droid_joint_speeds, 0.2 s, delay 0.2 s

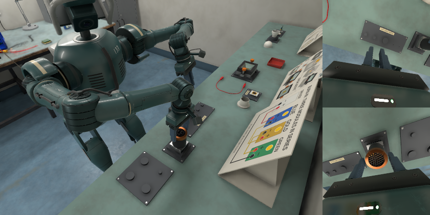R joints 102 6 -104 82 -76 80 77, 457 37 104, 0 0 -100, -5 -100 0, 67. L joints 92 76 -78 141 -98 93 72, 353 272 159, 34 5 -94, 14 -99 0, 18. Torso joints 325. Base. Camera 728 -381 671, -49 57 -66, 77 63 -3

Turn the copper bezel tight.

[-0.10, 0.04, 0.14, 0.03, -0.13, 0.09, -2.08, 0.39, 0.00, 0.00, 0.00, 0.00, 0.00, 0.00, 0.00, 0.83, 0.000, 0.000, 0.000, 0.00]
